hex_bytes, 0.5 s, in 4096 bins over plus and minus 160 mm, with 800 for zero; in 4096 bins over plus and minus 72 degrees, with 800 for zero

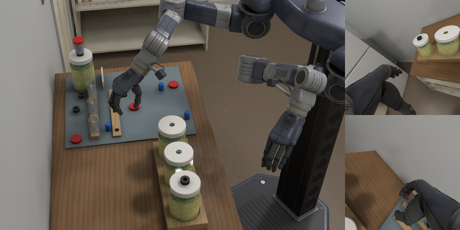R -150 1083 1223, 0 100 0, -91 0 -42, 39, tips 15 20 124, 24 74 126, 6 74 125, -10 40 66, -21 39 60. L 302 1074 1012, 0 100 0, 61 0 79, 96, tips 15 12 123, 21 -106 124, 4 -106 125, -13 -107 122, -28 -104 102. Base. Camera 2158, 0 67 74, 100 0 0

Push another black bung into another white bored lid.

2D0A2798A7FC7FD8159538008008008008008008008008008008008008008008008048017FF800800800000800800800800800800800800800800800800800800800800800800
